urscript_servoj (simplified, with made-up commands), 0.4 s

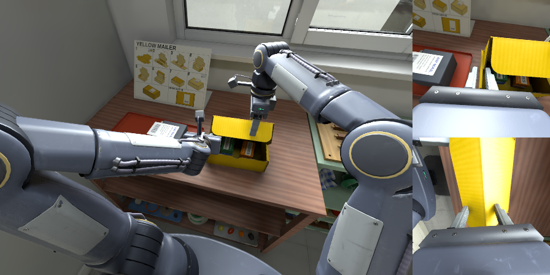R joints -31 44 4 57 -18 94 -61, 502 9 186, -7 -1 -100, 99 12 -7, 60. L joints -78 7 -52 135 -99 36 111, 444 156 141, 82 11 -57, 13 -99 -1, 18. Torso joints 386. Base. Head 18 48. Camera 47 25 598, 63 21 -74, 32 -95 0
right: servoj([-0.5367, 0.7670, 0.0719, 0.9995, -0.3065, 1.6358, -1.0691])
right: rq_move(115)
left: servoj([-1.3656, 0.1270, -0.9073, 2.3545, -1.7293, 0.6250, 1.9292])
left: rq_move(213)
set_torso([0.386])
set_base([0.000, 0.000, 0.0000])
set_head([0.3223, 0.8359])

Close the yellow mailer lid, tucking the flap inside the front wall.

right: servoj([-0.5362, 0.7680, 0.0718, 0.9988, -0.3064, 1.6369, -1.0693])
left: servoj([-1.3453, -0.1096, -0.9319, 2.2021, -1.1676, 0.7680, 1.1881])
left: rq_move(214)
set_base([0.000, 0.000, 0.0002])
set_head([0.3194, 0.8357])
